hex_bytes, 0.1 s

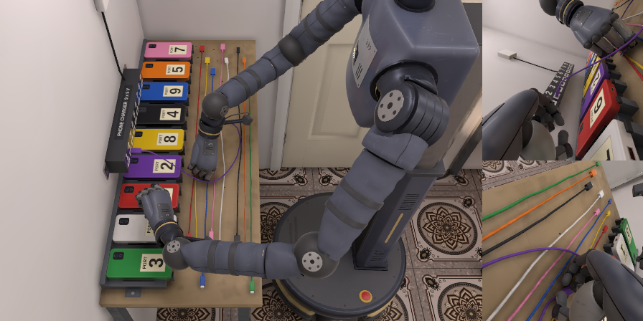R -116 1142 778, -37 91 19, 8 24 -97, 2, tips 18 34 106, 18 60 107, 7 43 74, -10 40 66, -22 40 58. L -245 1064 617, -63 64 44, -5 53 -85, 1, tips 17 -35 106, 18 -58 108, 6 -43 74, -10 -40 66, -21 -39 59. Base. Camera 1144, 0 82 58, 100 0 0

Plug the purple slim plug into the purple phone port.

8028057FE7B38477ECF84800800800800800800800800800800800800800800800800800800800800800FED800800800800800800800800800800800800800800800800800800
